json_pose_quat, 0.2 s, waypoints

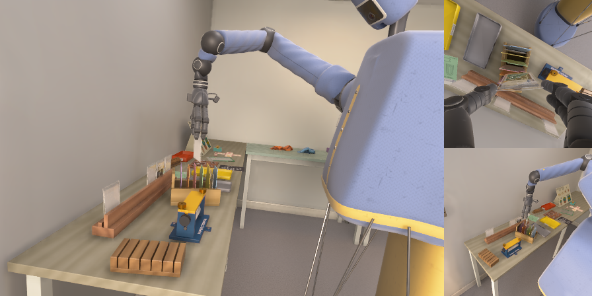R 675 -133 305, 1 0 -100, -55 83 0, 92, tips 0 -52 176, 15 55 178, -15 70 178. Camera 299 844 428, 25 -95 -17, -96 -27 9
{"arm": {"position": [0.675, -0.133, 0.305], "rotation": [0.004, -0.288, 0.958, 0.000], "gripper": 0.092, "thumb": [0.000, -0.052, 0.176], "index": [0.015, 0.055, 0.178], "middle": [-0.015, 0.070, 0.178]}}

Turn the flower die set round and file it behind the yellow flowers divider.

{"arm": {"position": [0.656, -0.162, 0.298], "rotation": [-0.001, -0.195, 0.981, -0.003], "gripper": 0.089, "thumb": [0.000, -0.051, 0.176], "index": [0.015, 0.053, 0.178], "middle": [-0.015, 0.070, 0.177]}}
